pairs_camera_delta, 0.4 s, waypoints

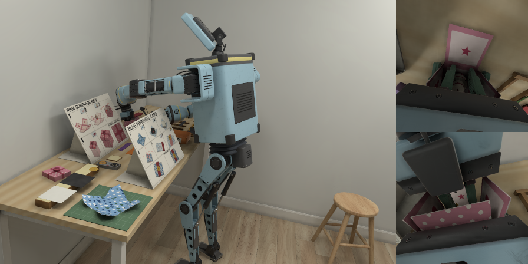R -450 -27 2130, -92 32 23, 13 -29 95, 89. L -445 -20 2133, 10 95 30, 13 -31 94, 30. Base. Camera 727, 11 -94 -32

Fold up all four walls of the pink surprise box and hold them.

R: position x=-1 y=+1 z=+2 rotation rx=+0.0 ry=+0.2 rz=-0.5 grip=-10 | L: position x=+0 y=+2 z=+1 rotation rx=+0.0 ry=+0.1 rz=-0.2 grip=+1 | base forward=+0 left=+0 turn_left=+0.0
